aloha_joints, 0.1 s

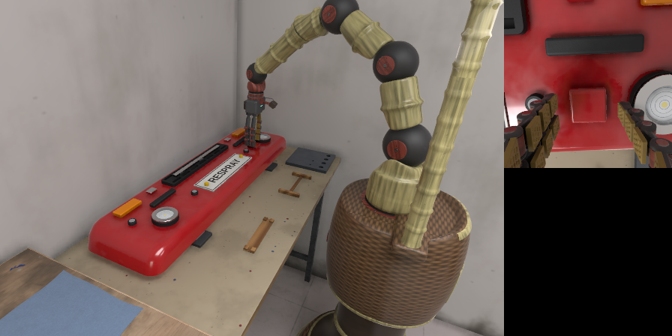R joints 23 22 28 79 0 51 -23, 617 -245 933, 0 0 -100, 0 -100 0, 68. Torso joints 192. Base. Camera 69 958 1471, 37 -81 -46, -90 -43 3
[0.396, 0.384, 0.493, 1.372, 0.000, 0.887, -0.400, 0.51, 0.192, 0.000, 0.000, 0.000]

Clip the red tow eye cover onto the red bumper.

[0.407, 0.318, 0.480, 1.409, 0.000, 0.931, -0.411, 0.51, 0.192, 0.000, 0.000, 0.000]
